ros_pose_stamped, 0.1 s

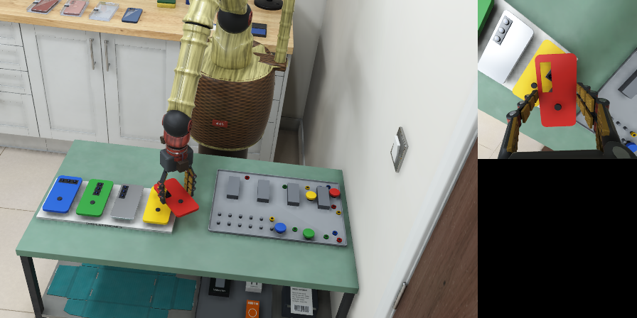R 651 -66 88, 0 0 -100, -68 73 1, 82. Base. Camera 1853 207 1220, -78 -6 -62, -14 99 9
pose: {position: {x: 0.6512, y: -0.0660, z: 0.0878}, orientation: {x: 0.368, y: -0.930, z: -0.002, w: 0.002}}
gripper: {position: 0.0815}
base: {forward: 0.0000, left: 0.0000, turn_left: 0.000}

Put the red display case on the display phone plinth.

pose: {position: {x: 0.6544, y: -0.1064, z: 0.0879}, orientation: {x: 0.288, y: -0.958, z: 0.000, w: 0.001}}
gripper: {position: 0.0784}
base: {forward: 0.0001, left: 0.0000, turn_left: 0.000}
